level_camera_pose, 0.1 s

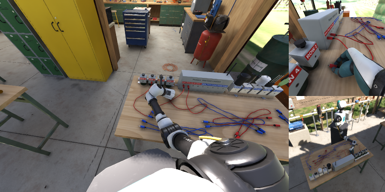R 213 621 581, 15 78 61, 97 0 -24, 1, tips 17 35 125, 17 58 126, 6 45 64, -10 43 57, -22 42 51. Base. Head -22 48. Camera 635, 0 75 66, 100 0 0
R553655395515578561597500476001t500500500i500500500m500500500r500500500l500500500 B500500500 E500500

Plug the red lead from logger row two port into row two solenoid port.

R554656395515579560597500476000t500518493i502482493r499501499
